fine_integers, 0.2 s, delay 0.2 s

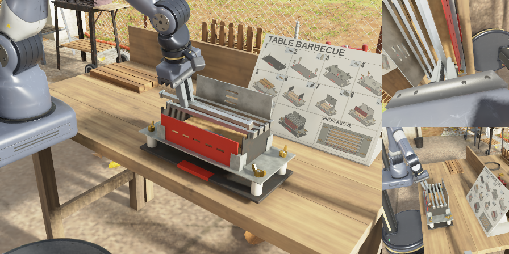R 274 -394 190, 26 0 -96, -96 0 -26, 11. Base. Camera -437 -985 582, 69 56 -45, 64 -77 2
27364,-39429,18994,-20779,20785,-2791,1071,0,0,0

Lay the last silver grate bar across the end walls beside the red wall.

27467,-39532,17280,-20761,20840,-2821,0,-3,-10,0
